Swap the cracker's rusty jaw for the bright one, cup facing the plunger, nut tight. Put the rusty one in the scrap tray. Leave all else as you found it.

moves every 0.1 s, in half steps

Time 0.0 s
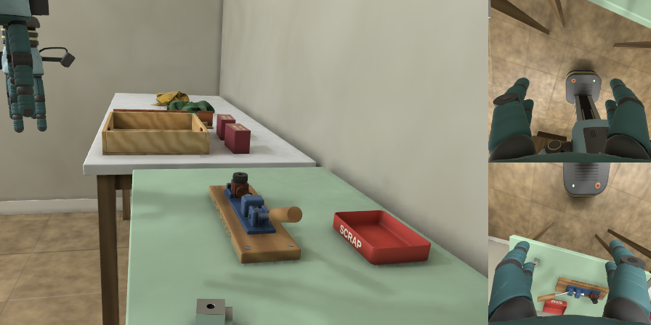C515 R434516369500600500447500585112t519434631i519566631m481566631r481434631e401498310 L400537445500600500553500415112t519566631i519434631m481434631r481566631e326505444

R498500498 L498500498
B502501499
B508502497
B516504493
B524506490
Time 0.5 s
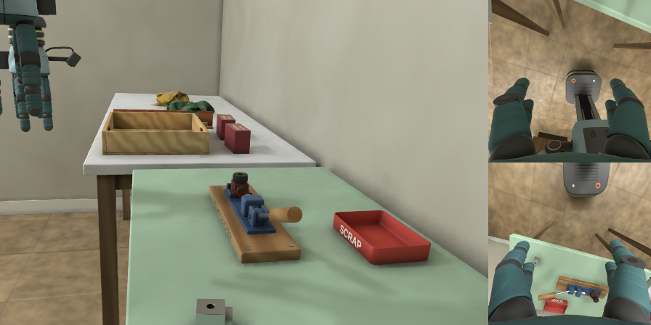C515 R437516370500600500448500586112t519434631i519566631m481566631r481434631e403498312 L404537447500600500552500414112t519566631i519434631m481434631r481566631e330505447

B531509487
L500500502 B538510484
B544512481
R498498500 B550513479
B555514477
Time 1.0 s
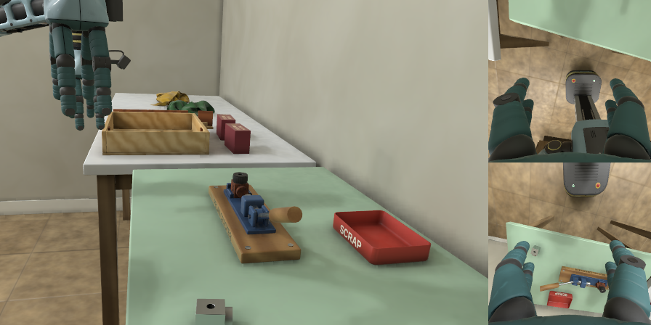C515 R454516379500600500454500589112t519434631i519566631m481566631r481434631e416498323 L426537459500600500546500411112t519566631i519434631m481434631r481566631e350505462

B559515475
B562516474
B564516473
B564516473
B564516473
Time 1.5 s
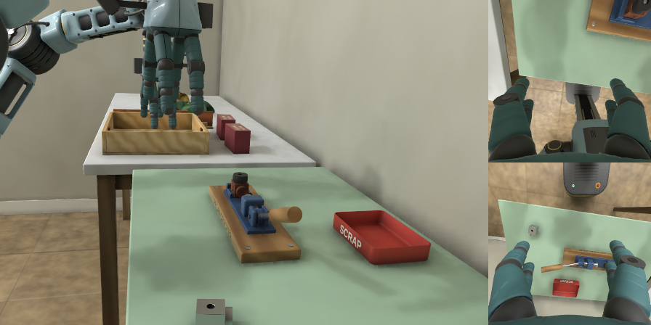C515 R481516391500600500463500593112t519434631i519566631m481566631r481434631e436498338 L460537473500600500537500407112t519566631i519434631m481434631r481566631e384505482

B563516474
B561515475
B557515476
B552514477
B547512479
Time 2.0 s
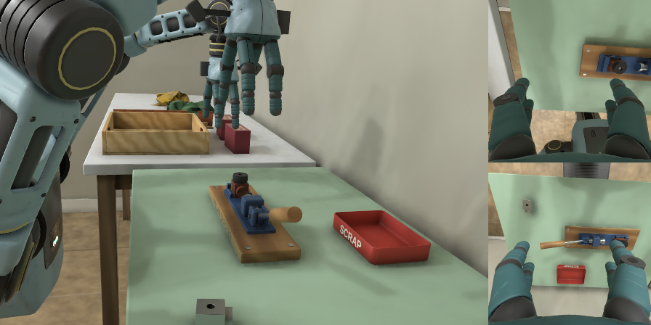C515 R506516399500600500471500596112t519434631i519566631m481566631r481434631e457498350 L493537482500600500529500404112t519566631i519434631m481434631r481566631e419505499

B542511482
B536509485
B528508488
B520505492
B513504495
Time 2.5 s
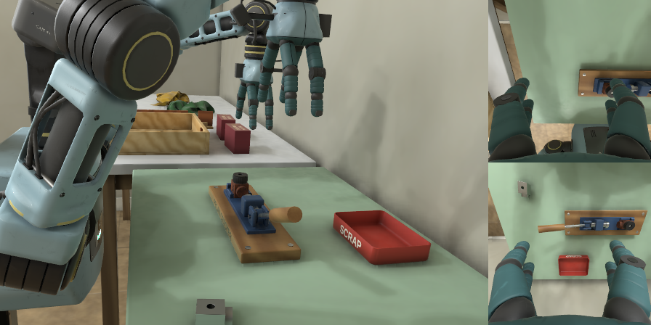C515 R519516403500600500475500597112t519434631i519566631m481566631r481434631e469498356 L510537486500600500525500403112t519566631i519434631m481434631r481566631e438505507

hold
hold
hold
hold
hold
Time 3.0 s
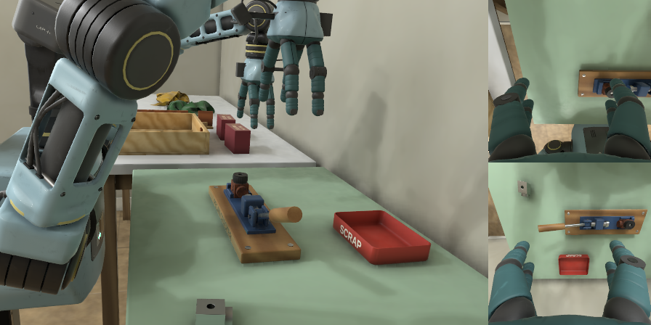C515 R519515402500600500475500597112t519434631i519566631m481566631r481434631e471498357 L510537486500600500525500403112t519566631i519434631m481434631r481566631e440505508

hold
hold
hold
E500503
E502520
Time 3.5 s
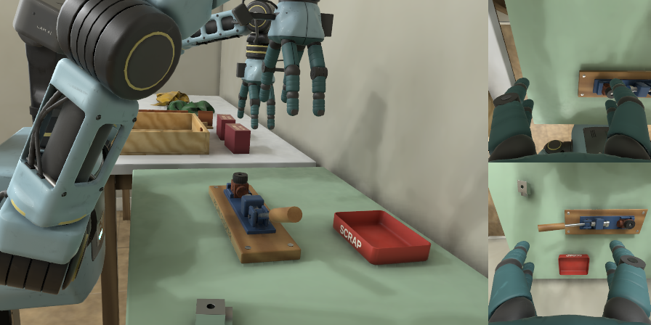C515 R519516403500600500475500597112t519434631i519566631m481566631r481434631e471498357 L510537486500600500524500403112t519566631i519434631m481434631r481566631e440505508

E504546
E506568
E506571
E504552
hold
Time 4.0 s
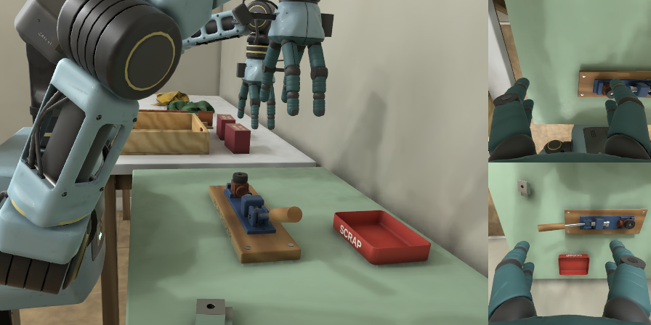C515 R519516403500600500475500597112t519434631i519566631m481566631r481434631e471498357 L510537486500600500524500403112t519566631i519434631m481434631r481566631e440505508

hold
hold
hold
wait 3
R498508500500490502500
R496526502499464506500e521512486
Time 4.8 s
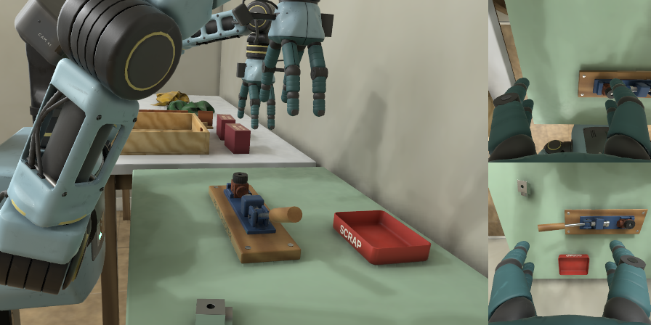C515 R519516403500600500474500597112t519434631i519566631m481566631r481434631e471498357 L510537486500600500524500403112t519566631i519434631m481434631r481566631e440505508

R490548503497426510500e542526468
R484564503499390510500e558540451
R478566498503366508500e563552439
R477556492506362500500e561558435
R479538488507378493500e549556440
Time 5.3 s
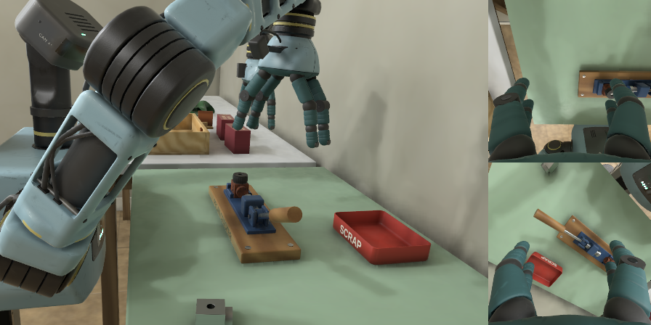C515 R517528403495600497415497552112t519434631i519566631m481566631r481434631e481507347 L510537486500600500524500403112t519566631i519434631m481434631r481566631e440505508

R485522487507412491500e534544455
R489510491505450494500e520526476
hold
hold
hold
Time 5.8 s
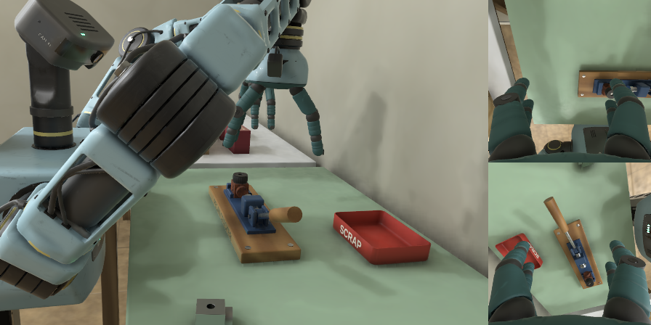C515 R515531401500600500401500514112t519434631i519566631m481566631r481434631e485512341 L510537486500600500524500403112t519566631i519434631m481434631r481566631e440505508

hold
hold
hold
R496498500
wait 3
R496500498500486500500t500502500i500498500m500498500r500502500 L497500492500518500500t500498500i500502500m500502500r500497500e511510509
R494502497500470500500t500512500i500488500m500488500r500512500e500500498 L497502482500538500500t500488500i500512500m500512500r500488500e515516515
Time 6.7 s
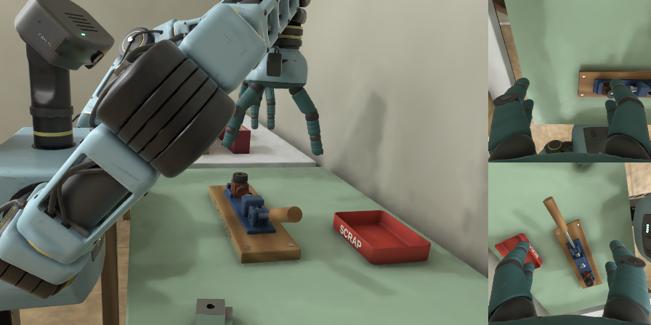C515 R515531401500600500401500513112t519434631i519566631m481565631r481434631e485512341 L510537486500600500523500403112t519566631i519434631m481434631r481566631e440505508

R492510497500450500500e493498493 L493506468500570500500t500488500r500488500e519516512
R490518497500442500500t500511500i500489500m500489500r500511500e493500489 L490508455500596500500t500489500i500511500m500511500r500489500e519514508
R490524497500450500500t500511499i500490499m500490499r500510499 L487508445500618500500t500489500i500511500m500511500r500489500e516508501
R492526497500464500500t500511500i500489500m500489500r500511500 L489510441500630500500t500489500i500511500m500511500r500489500e518508497
Rt500511500i500489500m500489500r500511500 L489510439498634500500t500489500i500511500m500511500r500489500e522510494
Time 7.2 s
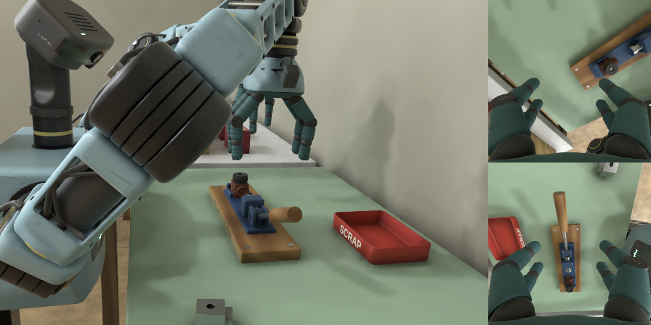C515 R513535401500600500402500479081t519453631i519549631m481549631r481451631e485513338 L509539477500600501455501411081t519548631i519451631m481451631r481549631e444507509

R498508498500492500500t500512500i500488500m500488500r500512500 L489512439498634500500t500489500i500511500m500511500r500489500e526514496
R498502500t500512500i500489500m500489500r500511500 L487514439498634500500t500489500i500511500m500511500r500489500e528516496
Rt500512500i500489500m500489500r500511500 L487518441500634500500t500489500i500511500m500511500r500489500e530518496
Rt500505500i500490500m500490500r500510500 L489530439500636500500t500488500i500511500m500511500r500489500e534522497
Rt500504500i500495500m500495500r500505500 L489544441500634500500t500488500i500512500m500512500r500488500e536526501
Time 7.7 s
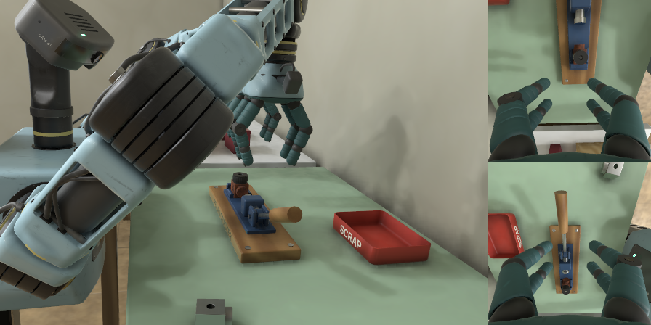C515 R513536400500600500403500475049t519469631i519534631m481534631r481466631e485514337 L507542463500600501401500490050t519531631i519466632m481466632r481534632e449511508

Ri500499500m500499500r500501500 L489554445498624500500t500489500i500512500m500512500r500488500e536530503
Rt500507499i500493499m500493499r500507499 L490556451498610500500t500494500i500511500m500511500r500489500e539536505
Rt500501500i500499500m500499500r500501500 L491544463498586500500t500496499i500506499m500506499r500494499
Ri500498500m500498500r500502500 L494532472498560500500t500497499i500504499m500504499r500496499
L495516486498534500500t500499500
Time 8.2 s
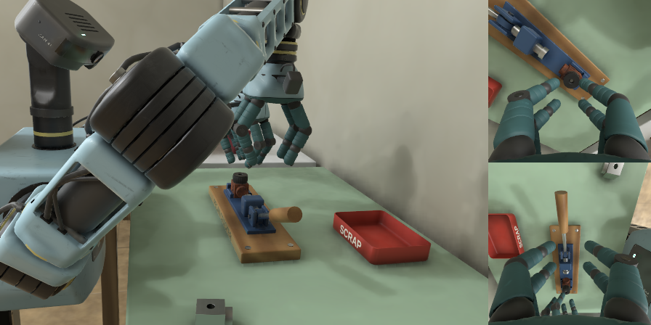C515 R513536400500600500403500475042t519472631i519529631m481529631r481471631e485514337 L505553454500600500421500561026t519520631i519478631m481478631r481521631e456517509

L498506494500514500500r500499500
Li500501500m500501500
L498500500
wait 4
L496498500
hold
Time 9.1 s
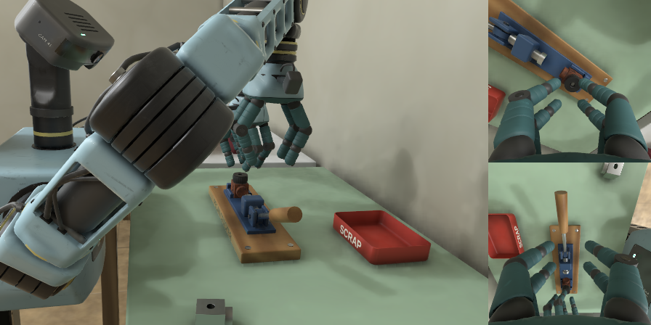C515 R513536400500600500403500475043t519471631i519530631m481530631r481470631e485514337 L505554453500600500425500566025t519520631i519480631m481480631r481520631e457517509

hold
hold
L492510501
L486520501
L484530501
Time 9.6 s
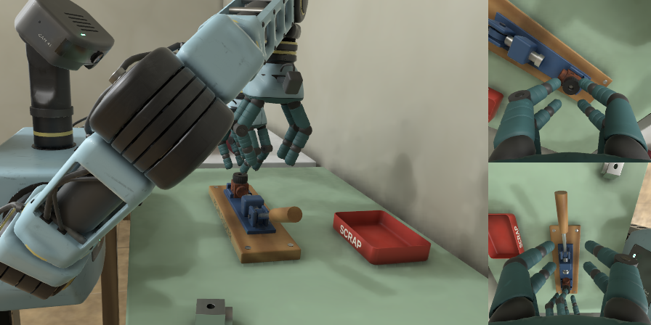C515 R513536400500600500403500475043t519471631i519530631m481530631r481470631e485514337 L504556453500600500425500566025t519520631i519480631m481480631r481520631e457518510

L488530501
L492528501
R498498500 L496524500
L498516500
hold
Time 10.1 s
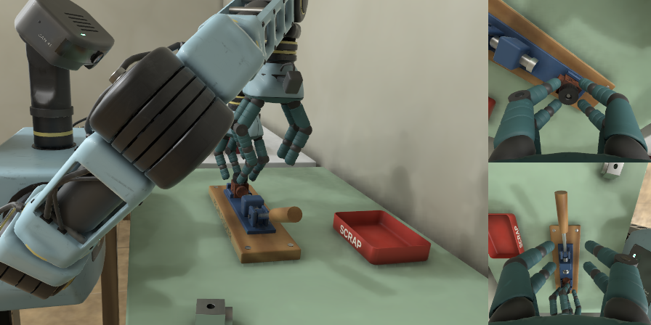C515 R513536401500600500403500475043t519471631i519530631m481530631r481470631e485514337 L503561453500600500425500566025t519520631i519480631m481480631r481520631e457520512

hold
hold
L498498500500498500500t500494500i500504500m500504500r500495500
L498498500500496500500
L498500500500492500500t500494500i500504500m500504500
L498500500500490500500t500494500i500504500m500504500r500495500
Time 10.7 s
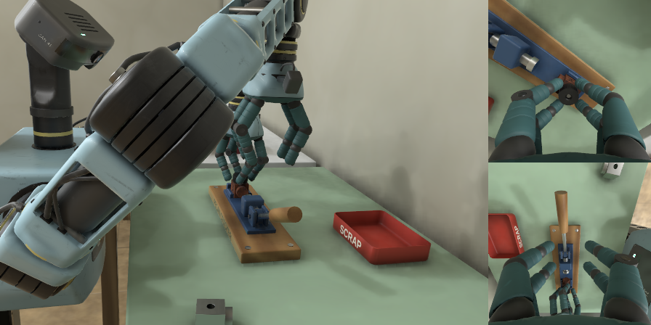C515 R513536401500600500403500475043t519471631i519530631m481530631r481470631e485514338 L503561453500600500423500564015t519514631i519483631m481483631r481516631e457520512

L498500500500486500500t500494500i500504500m500504500r500495500
L498498500500476500500t500494500i500504500m500504500r500495500e494490497
L498498500500442500500t500494499i500504500m500504500r500495500
L496498500500404500500t500494499i500504500m500499500r500495500
L496498500500376500500t500499499i500504500m500499500r500495500e479472488
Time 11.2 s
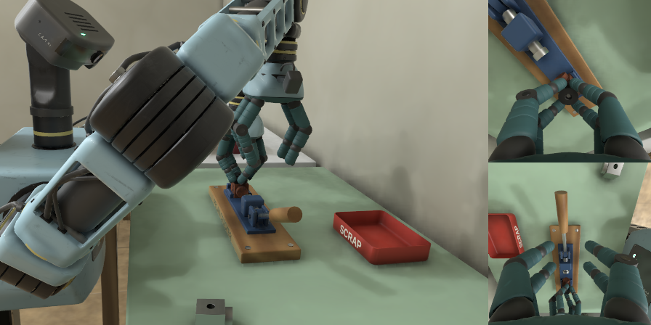C515 R513536401500600500403500475043t519471631i519530631m481530631r481470631e485514337 L503561453500600500404500529002t519507631i519489631m481485631r481510631e455518511

L498498500500366500500t500501500i500504500r500495500
L498498500500364500500i500505500r500495500e475466484
L498498500500362500500i500505500
L498498502500362498500i500506500e474468480
L498498502500362498500t500494498i500509496m500509497r500490496
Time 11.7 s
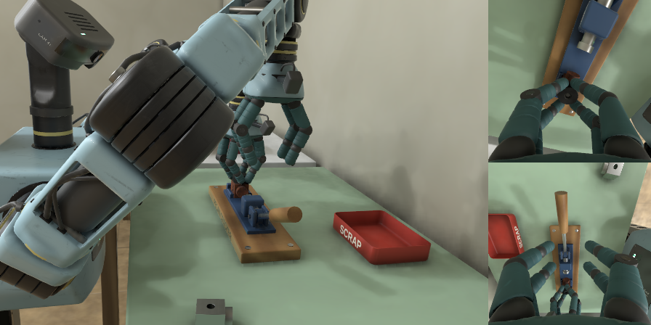C515 R513536400500600500403500475043t519471631i519530631m481530631r481470631e485514337 L503561453500600500424500435001t519509631i519491632m481485631r481507632e450511508

L496498502500364498500t500485492i500523487m500523489r500476486e472468474
L496498502500364500500t500476486i500534475m500534479r500465474
L496498504500362500500t500477485i500536473m500533478r500463471
L494496502500362500500t499480487e487484485
L494494502500362500500i500533475m500528481r500469475e495494492
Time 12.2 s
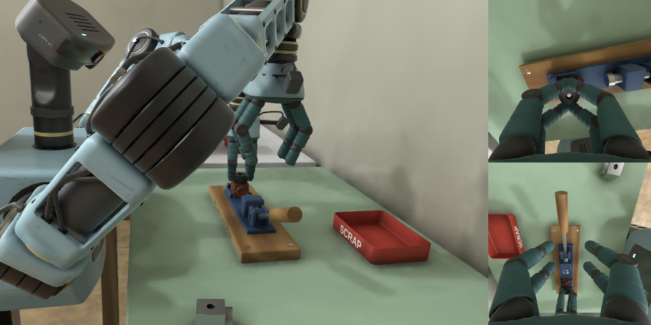C515 R513536400500600500403500475043t519471631i519530631m481530631r481470631e485514337 L503561453500600500515500401000t520502628i519495630m481495628r481501629e445505503

L494494502500364500500e502502500
L494494502500364500500m500526481e504502502
L494494500500364500500e504502500
L494494500500362502500r500468474e504500498
L494494500500362502500e504502500
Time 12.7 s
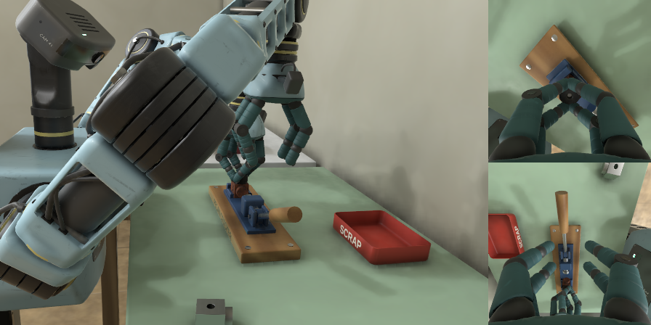C515 R513536400500600500403500475043t519471631i519530631m481530631r481470631e485514337 L503561453500600500592500460000t520502628i519495630m481496627r481502630e445505503

L494494500500362500500e500498496
L494494500500364500500e500498498
L494494500500364500500e500500500
L494494500500364500500e504502502
L492494501500362500500e502502500
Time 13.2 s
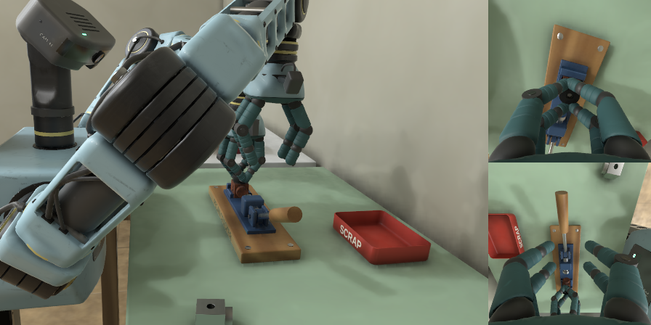C515 R513536400500600500403500475043t519471631i519530631m481530631r481470631e485514337 L504561453500600500582500557000t520502628i519495630m481496627r481501630e445505503

L492494501500362500500e500500500
L492494501498364500500e502502502
L492494501498364500500e504504504
L492492501498364500500e500500498
L492492501500370500500
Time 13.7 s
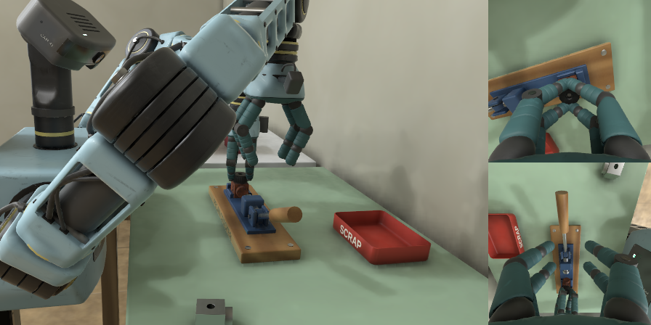C515 R513536401500600500403500475043t519471631i519530631m481530631r481470631e485514337 L504561453500600500496500600000t520502628i519495631m481496627r481501630e445505503

L492492499500408500500
L492492499500450500500
Li500534474
hold
hold
